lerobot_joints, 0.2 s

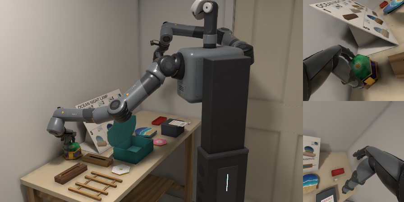R joints 100 34 -68 89 -112 88 -105, 532 100 432, 0 0 -100, 100 0 0, 96, tips 17 -13 122, 29 106 123, 6 107 125, -13 40 67. L joints -17 49 34 62 98 -66 -81, 326 688 63, 21 -2 -98, -92 32 -21, 81, tips 16 5 124, 28 -94 125, 6 -93 125, -14 -43 56. Torso joints 788. Base. Camera -1236 675 762, 92 -27 -29, -29 -96 -2
{"right_j1.pos": 99.9, "right_j2.pos": 34.2, "right_j3.pos": -68.2, "right_j4.pos": 88.5, "right_j5.pos": -111.8, "right_j6.pos": 88.4, "right_j7.pos": -105.4, "right_grip.pos": 100, "right_thumb_x.pos": 16.8, "right_thumb_y.pos": -13.0, "right_thumb_z.pos": 121.8, "right_index_x.pos": 29.1, "right_index_y.pos": 105.9, "right_index_z.pos": 123.5, "right_middle_x.pos": 5.6, "right_middle_y.pos": 107.0, "right_middle_z.pos": 124.6, "right_ring_x.pos": -13.1, "right_ring_y.pos": 40.4, "right_ring_z.pos": 67.2, "left_j1.pos": -16.7, "left_j2.pos": 49.2, "left_j3.pos": 34.2, "left_j4.pos": 62.4, "left_j5.pos": 98.1, "left_j6.pos": -65.8, "left_j7.pos": -81.5, "left_grip.pos": 85, "left_thumb_x.pos": 16.3, "left_thumb_y.pos": 4.7, "left_thumb_z.pos": 123.6, "left_index_x.pos": 27.9, "left_index_y.pos": -93.9, "left_index_z.pos": 124.8, "left_middle_x.pos": 5.6, "left_middle_y.pos": -92.6, "left_middle_z.pos": 124.9, "left_ring_x.pos": -13.6, "left_ring_y.pos": -43.2, "left_ring_z.pos": 56.4, "t1.pos": 788.0, "forward.pos": 0.0, "left.pos": 0.0, "turn_left.pos": 0.0}

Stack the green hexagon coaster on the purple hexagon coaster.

{"right_j1.pos": 99.9, "right_j2.pos": 34.2, "right_j3.pos": -68.2, "right_j4.pos": 88.6, "right_j5.pos": -111.8, "right_j6.pos": 88.4, "right_j7.pos": -105.4, "right_grip.pos": 100, "right_thumb_x.pos": 16.8, "right_thumb_y.pos": -12.7, "right_thumb_z.pos": 121.9, "right_index_x.pos": 29.1, "right_index_y.pos": 105.9, "right_index_z.pos": 123.5, "right_middle_x.pos": 5.6, "right_middle_y.pos": 107.0, "right_middle_z.pos": 124.6, "right_ring_x.pos": -13.5, "right_ring_y.pos": 39.6, "right_ring_z.pos": 67.7, "left_j1.pos": -16.2, "left_j2.pos": 49.2, "left_j3.pos": 33.8, "left_j4.pos": 61.4, "left_j5.pos": 97.9, "left_j6.pos": -66.0, "left_j7.pos": -81.9, "left_grip.pos": 69, "left_thumb_x.pos": 16.9, "left_thumb_y.pos": -12.2, "left_thumb_z.pos": 125.6, "left_index_x.pos": 27.0, "left_index_y.pos": -82.7, "left_index_z.pos": 125.6, "left_middle_x.pos": 5.6, "left_middle_y.pos": -86.9, "left_middle_z.pos": 124.8, "left_ring_x.pos": -13.5, "left_ring_y.pos": -42.8, "left_ring_z.pos": 56.4, "t1.pos": 788.0, "forward.pos": 0.1, "left.pos": 0.0, "turn_left.pos": 0.0}
